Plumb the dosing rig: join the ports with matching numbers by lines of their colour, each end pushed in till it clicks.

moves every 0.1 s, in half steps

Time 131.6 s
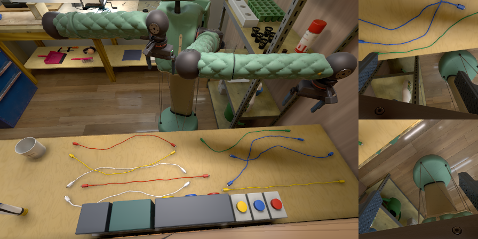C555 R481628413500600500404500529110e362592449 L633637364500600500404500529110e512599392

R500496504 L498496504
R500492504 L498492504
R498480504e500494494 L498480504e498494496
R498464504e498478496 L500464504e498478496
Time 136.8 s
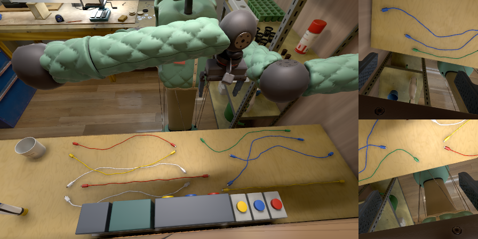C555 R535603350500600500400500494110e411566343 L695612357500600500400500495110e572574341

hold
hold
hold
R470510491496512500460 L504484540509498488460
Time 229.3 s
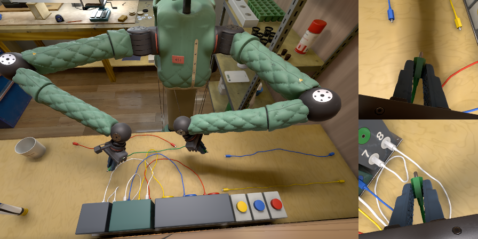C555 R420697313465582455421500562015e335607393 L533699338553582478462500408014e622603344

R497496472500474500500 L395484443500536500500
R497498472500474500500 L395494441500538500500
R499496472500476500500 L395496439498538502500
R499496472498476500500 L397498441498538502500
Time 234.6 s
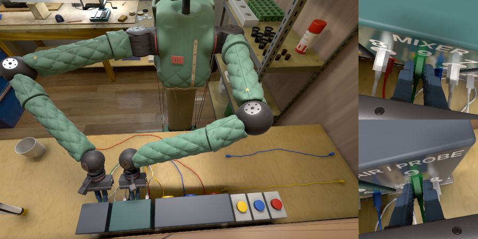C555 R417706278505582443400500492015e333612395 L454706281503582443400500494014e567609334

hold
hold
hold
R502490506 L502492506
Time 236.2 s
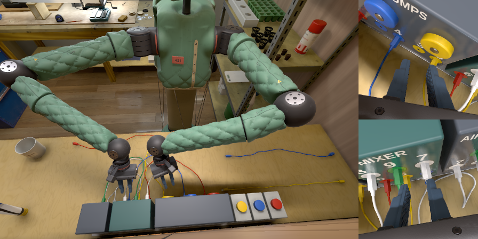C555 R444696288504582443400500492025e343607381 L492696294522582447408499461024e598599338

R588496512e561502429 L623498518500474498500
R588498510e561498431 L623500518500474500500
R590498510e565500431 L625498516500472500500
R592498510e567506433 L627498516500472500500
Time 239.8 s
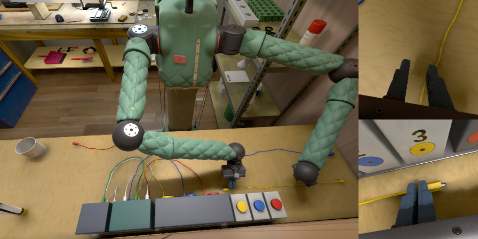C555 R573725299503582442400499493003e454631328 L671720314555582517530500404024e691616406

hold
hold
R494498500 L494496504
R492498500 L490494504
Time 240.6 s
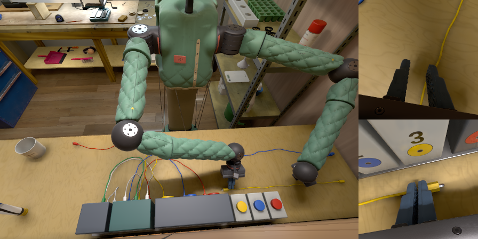C555 R572725299503582443400499493003e453631328 L670720314555582517530500404024e691616406

R503514488502500498500
R505532476502498498500
R503536476
R501530484
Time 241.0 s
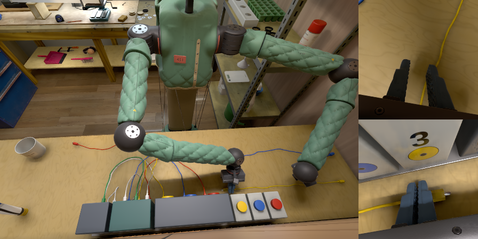C555 R573732294504582444400500493003e454634328 L671720314555582517530500404024e691616406

R498518490
R498514498
R498506506
R497502514
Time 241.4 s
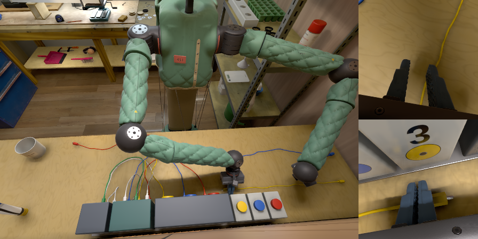C555 R573735294505582443400500492003e455637329 L671720314555582517530500404024e691615406

R497498524
R494498532
R494498536
R494498536
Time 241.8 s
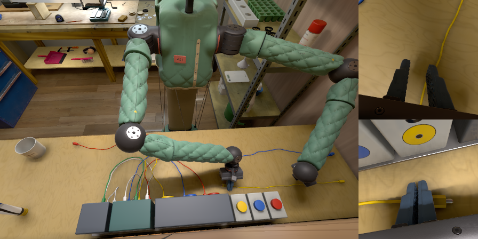C555 R573734299505582443400500492003e454637329 L671720314555582517530500404024e691616406

R496500534
R497498530
R497490520
R498480510
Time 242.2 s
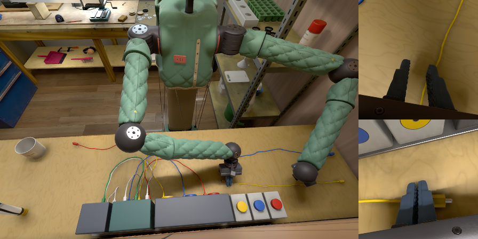C555 R572733304505582443400500492003e454637329 L671720314555582517530500404024e691616406

R498466502500506500500
R496460502500512500500
R498466504500520500500
R498480504500524500521
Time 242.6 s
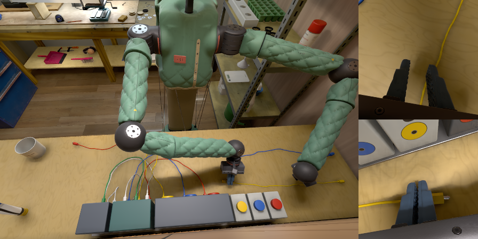C555 R572727304499582443400500502003e455634328 L670720314555582517530500404024e691616406

R496494506500530500500
R494498506498536500500
R494500508498540500500
R496498508500540500500
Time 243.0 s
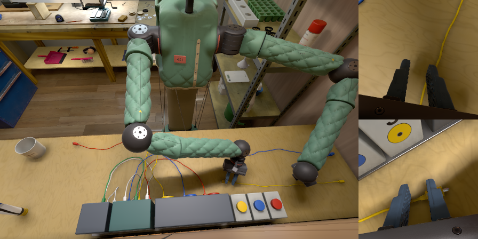C555 R572727305487582444403500524024e460637329 L671720314555582517530500404024e691616406

R494498508500538500500
R494498506500538500500
R494500508500538500500
R494500508500538500500
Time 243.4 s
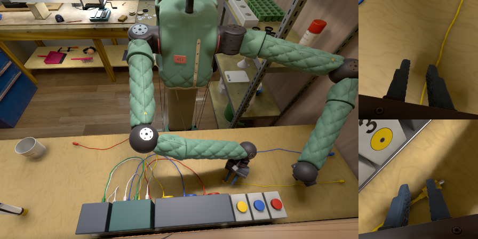C555 R571728306471582452415500552024e466642330 L671720314555582517530500404024e691615406

R496498508500538500500
R496498508500540500500
R494500508500538502500
R494500508500538502500e540518510
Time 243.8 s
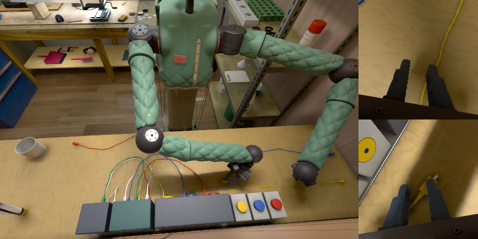C555 R570728307459582460430500571024e471646332 L671720314555582517530500404024e691615406

R496498508500538500500e542498506
R496498508500538500500e546482504
R496496504498536500500e544476504
R498498506500532500500e542480506
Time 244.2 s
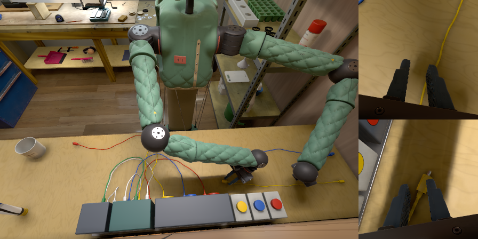C555 R570729308449582474454500589024e477643332 L671720314555582517530500404024e691616406

R496498504500528500500e536486506
R496496502500522500500e532490506
R498498504500514500500
R498496502500508498500
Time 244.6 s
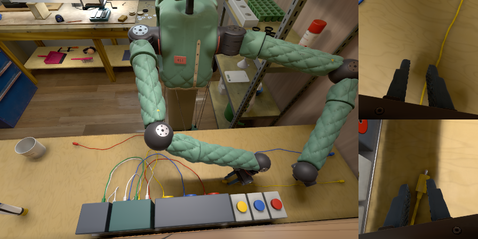C555 R570729308446582481466499594024e480639332 L671720314555582517530500404024e691616406

R498496502
hold
hold
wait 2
R500498504
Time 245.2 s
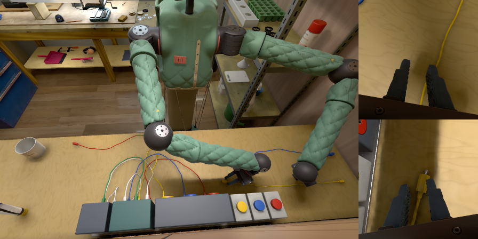C555 R570729308446582482467500594024e480640332 L671720314555582517530500404024e691616406

hold
hold
hold
R496496504500502500511e522500505
R496498506500506502500e528490505
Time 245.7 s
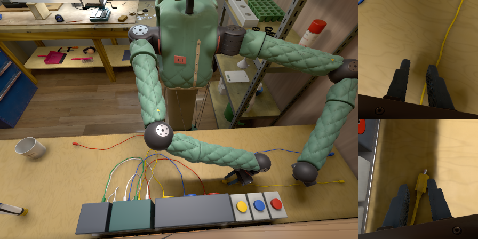C555 R570729309446582482468500595026e480639332 L671720314555582517530500404024e691616406

R494504506498510502500e526494507 Le493500482
R490514506498512500500e522508507
R488520505e516516507
R486522501500504500500e514522507
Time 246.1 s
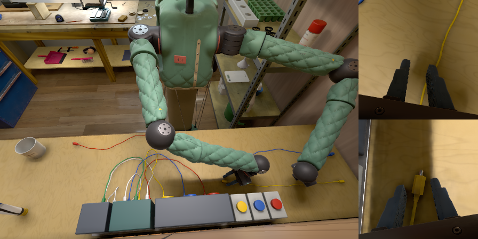C555 R569732309445582485474500597035e482638332 L671720314555582517530500404024e691615406

R490516500e516518507
R492508500
R496502498
R496498494
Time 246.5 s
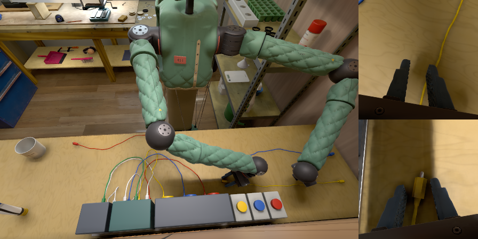C555 R567735308444582485475500597035e482639332 L671720314555582517530500404024e691616406

R498498492
R496496492
R496496494
hold
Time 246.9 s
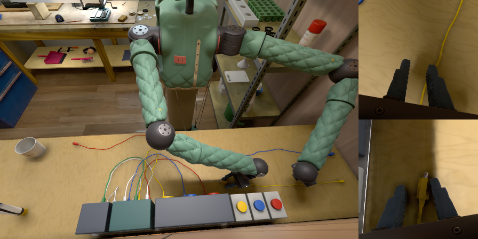C555 R567735307444582485475500597035e482639332 L671720314555582517530500404024e691616406

R498498502
R498498502500500500465
hold
R498498502
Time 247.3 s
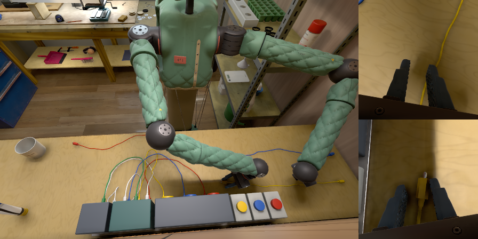C555 R567735307444582486475500597033e482639332 L671720314555582517530500404024e691616406

hold
hold
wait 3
R490492508
R479486515500498500500
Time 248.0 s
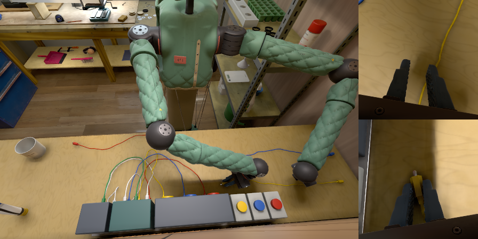C555 R567735307444582486475500597015e481639332 L671720314555582517530500404024e691616406

R461474524
R444464535500496500500
R428452547e447450483
R415446554500496500500e445428483 Le495504482
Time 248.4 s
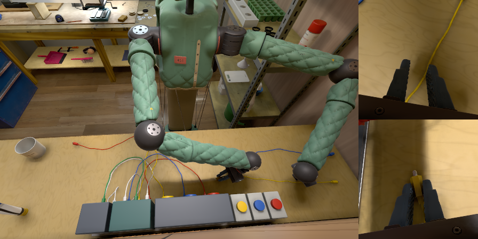C555 R557728313445582484472500596015e470631329 L670720314555582517530500404024e691616406

R409442556e437434487 L498496504
R405444556502496500500 L496494504
R400454549 L488500505500506500500
R394460543502496502500 L474496503500512500500
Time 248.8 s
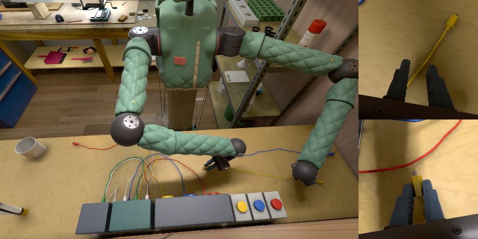C555 R538718324446582482469500595015e453618327 L670720314555582516528500404024e691616406

R388478533500496502500 L450498506500518500500e487498475
R383490526500496500500 L430496507500522500500e483496469
R379496520500496500500 L414496508500522500500e482498465
R379498520502494500500 L405500510500524500500e478506461
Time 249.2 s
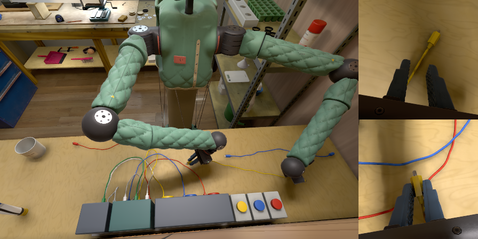C555 R518715329446582481467500594015e432613328 L660720315556582510517500401024e690615403

R379496520500494502500 L401498509500524500500e474502455
R381498520500496502500 L405500512500524500500
R387494519500496500500 L410496508500522500500
R395498517500496500500 L419500510500520500500
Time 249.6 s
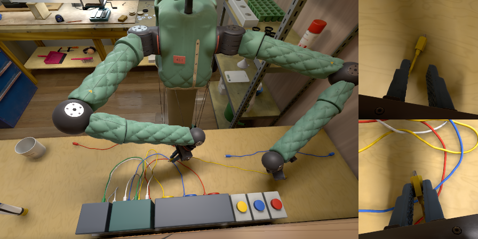C555 R491715333447582478462500593015e410609333 L638720317557582499498500400024e686615397

R413496514500496500500 L432496507500520500500
R431498513500496502500e431514525 L446498507500518502500
R455498510e453520518 L464498504500514502500e485500475
R474498507500498500500 L478498503500510500500e487496479
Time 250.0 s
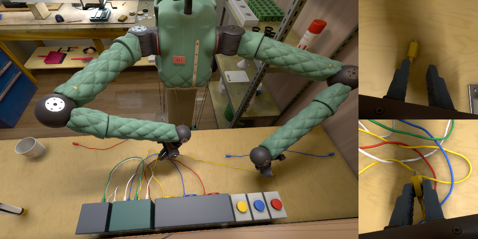C555 R476715336447582477460500592015e395610339 L626721318556582492485500401024e683615393

R490496502500498500500 L490494502
hold
hold
R498496504
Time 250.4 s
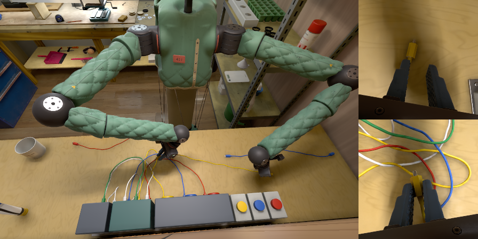C555 R475715335447582477459500591015e394609339 L625721318556582490483500401024e683615392

hold
L496494506
L498496510500502500500
L503504516500504500500
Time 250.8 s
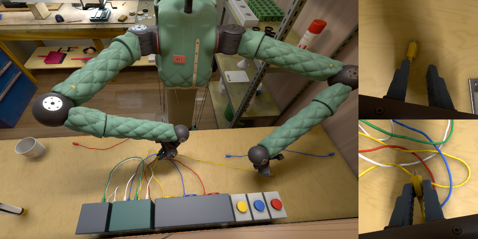C555 R475715336447582477459500591015e394609340 L625720319556582490483500402024e683614392

L509514518500504500500
L517528513
L526538503498502500500
L530542497
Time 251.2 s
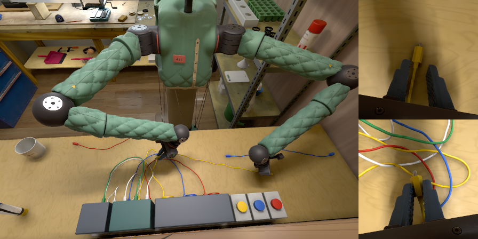C555 R475715336447582477459500591015e394609339 L629726320556582489481500402024e685617395

L528540497
L522532497
L516522501
L510512500
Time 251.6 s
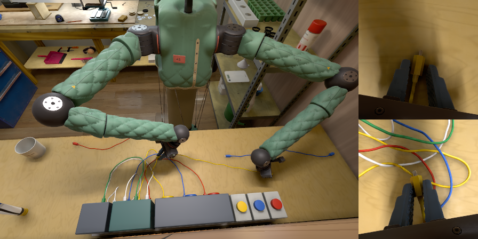C555 R475715336447582477459500591015e394609339 L634733320556582488480499402024e685620395

L504506502
L500500502
hold
L498498502500500498475
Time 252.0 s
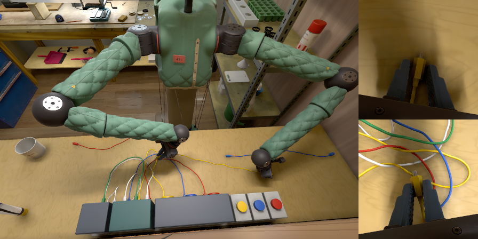C555 R475715336447582477459500591015e394609339 L635735319556582488480499402024e685620396

hold
hold
hold
hold
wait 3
